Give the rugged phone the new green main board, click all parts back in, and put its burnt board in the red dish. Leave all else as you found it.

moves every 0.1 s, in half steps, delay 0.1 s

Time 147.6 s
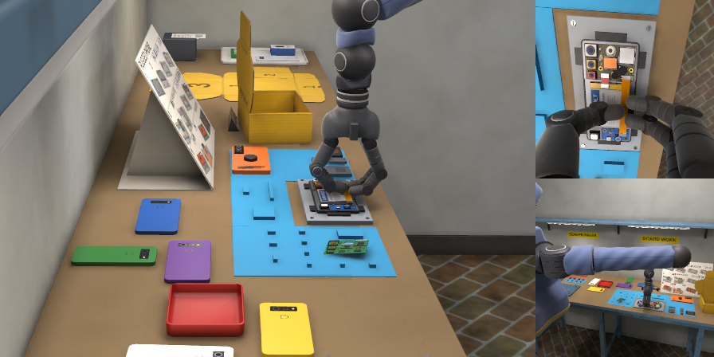C519 R547650659500600500600500506000t500488658i515511660m485511659e631519709

R497486496
R498486498
R500488498
R500490498
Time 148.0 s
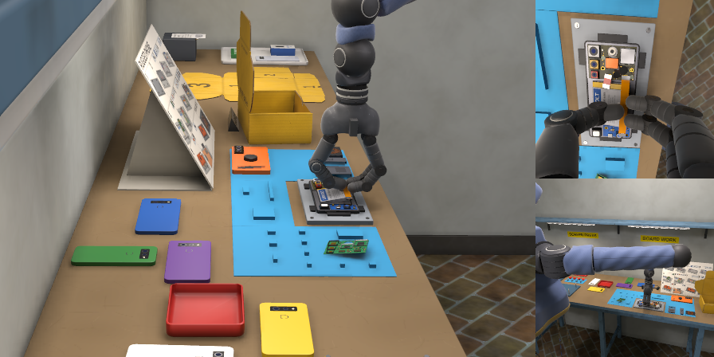C519 R546648659500600500600500506000t500487657i515510659m485510659e631518709

R502494498
R502494498
hold
hold
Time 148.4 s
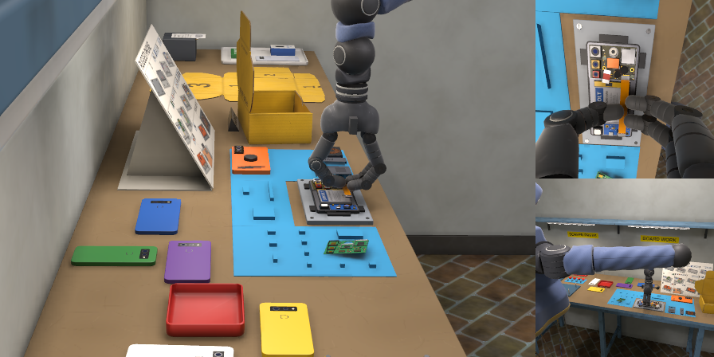C519 R546647659500600500600500506000t500487657i515510659m485510659e632518709

R501492494
R500488486500502500500
R498486470500512500500
R494488454500526500500
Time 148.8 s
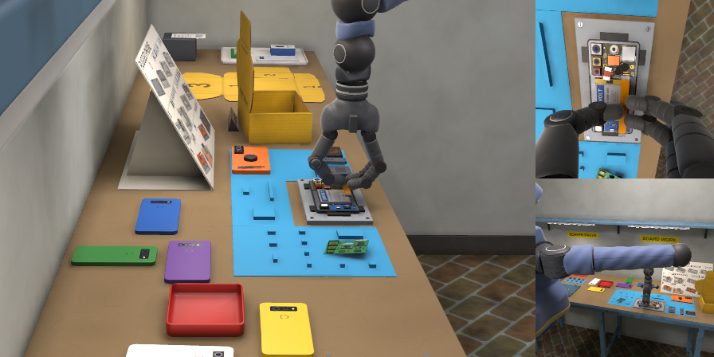C519 R546646656500600500600500503000t500487657i515510659m485510659e630518709

R491490433502538500500
R486494415500548500500
R486496401500552498500e438510464
R486498399500552498500e434510459
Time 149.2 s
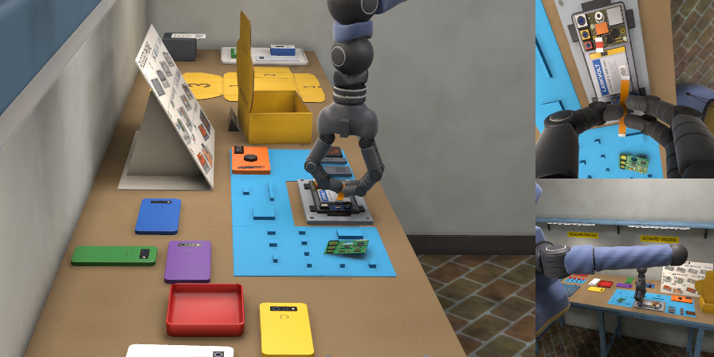C519 R543645640500600500596500470000t500487657i515510659m485510659e621520703

R485496395500552500500e435516457
R485498395500550500500e439518456
R485498393500552500500e434516449
R485498395500552500500e427492442
